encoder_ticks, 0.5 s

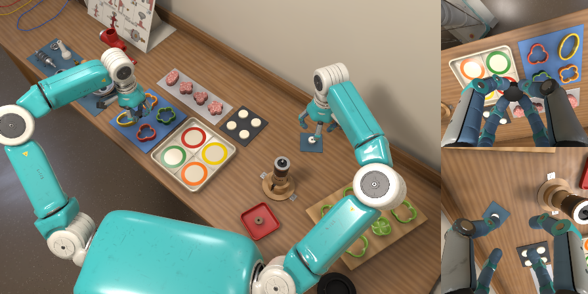R joints 127 66 -108 78 124 -93 -59, 510 -313 235, 0 0 -100, 0 100 0, 54, tips 0 -34 123, 33 0 123, 0 34 124, -34 0 124. L joints 144 61 -122 92 -44 84 133, 453 231 249, 1 1 -100, -2 100 1, 20, tips 0 15 123, 17 0 122, 0 -18 123, -16 0 123. Torso joints 348. Base. Camera -135 -226 1166, 48 17 -86, 22 -97 -6
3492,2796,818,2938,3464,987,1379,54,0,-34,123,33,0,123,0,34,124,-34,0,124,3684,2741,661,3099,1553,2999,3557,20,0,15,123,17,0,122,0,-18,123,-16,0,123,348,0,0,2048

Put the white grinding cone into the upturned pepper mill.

3355,2649,809,2688,3452,1039,1251,54,0,-34,123,34,0,123,0,34,124,-34,0,123,3684,2740,661,3100,1553,2998,3558,5,0,6,118,3,-1,116,2,-2,115,-3,-1,117,348,1,0,2048
